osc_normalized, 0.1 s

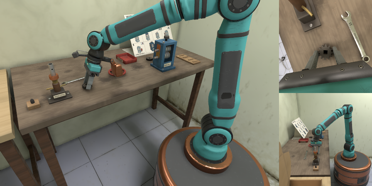R 288 643 822, -11 35 -93, 96 29 0, 47. Base. Camera -460 533 1257, 81 -18 -55, -18 -98 4

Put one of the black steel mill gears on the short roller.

[0.046, -0.107, 0.081, -0.130, -0.035, 0.014, 0.32, 0.000, 0.000, 0.000]
